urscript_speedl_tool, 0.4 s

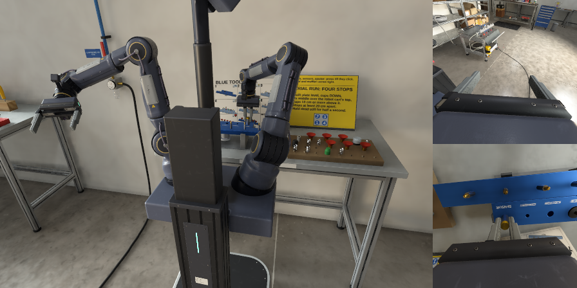R 141 505 1257, 0 100 1, -97 0 25, 16. L -538 312 771, 10 41 -91, -99 0 -11, 110. Base. Camera 608, -2 46 89, 100 4 0

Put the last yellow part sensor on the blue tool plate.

speedl(in_tool([0.001, -0.001, 0.000, -0.01, 0.01, 0.00]), a=5) # right
rq_move(182) # right
speedl(in_tool([0.000, 0.000, 0.000, 0.00, 0.00, 0.00]), a=5) # left
rq_move(0) # left
set_base([0.000, 0.000, 0.000])
